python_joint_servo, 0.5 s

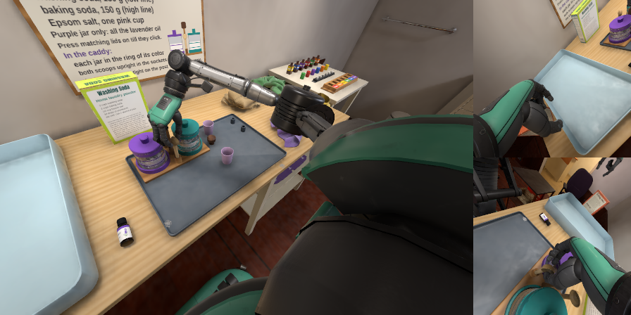R joints 78 43 -66 72 109 -90 -78, 532 -194 122, -2 -2 -100, -26 97 -1, 22, tips 15 28 125, 24 65 126, 6 65 125, -10 40 65, -21 39 59. L joints -6 76 46 120 89 -89 7, 407 386 298, -1 -1 -100, -97 26 1, 29, tips 15 -17 124, 15 -78 125, 6 -44 74, -10 -40 66, -22 -39 59. Torso joints 242. Base. Head -42 42. Camera 116 -56 493, 46 -50 -73, -66 -74 9
right.servo_j([1.359, 0.752, -1.147, 1.258, 1.907, -1.564, -1.360])
right.gripper.move(0.022)
right.move_thumb(0.015, 0.028, 0.125)
right.move_index(0.024, 0.065, 0.126)
right.move_middle(0.006, 0.065, 0.125)
right.move_ring(-0.010, 0.040, 0.065)
right.move_little(-0.021, 0.039, 0.059)
left.servo_j([-0.103, 1.318, 0.805, 2.092, 1.556, -1.547, 0.127])
left.gripper.move(0.029)
left.move_thumb(0.015, -0.017, 0.124)
left.move_index(0.015, -0.078, 0.125)
left.move_middle(0.006, -0.044, 0.074)
left.move_ring(-0.010, -0.040, 0.066)
left.move_little(-0.022, -0.039, 0.059)
torso.move(0.242)
base.move(0.000, 0.000, 0.000)
head.move(-0.733, 0.734)

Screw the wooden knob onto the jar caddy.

right.servo_j([1.438, 0.777, -1.133, 1.282, 1.941, -1.608, -1.271])
right.gripper.move(0.050)
right.move_thumb(0.015, 0.014, 0.125)
right.move_index(0.024, 0.079, 0.126)
right.move_middle(0.006, 0.080, 0.125)
right.move_ring(-0.010, 0.040, 0.066)
left.servo_j([-0.103, 1.318, 0.806, 2.093, 1.556, -1.548, 0.128])
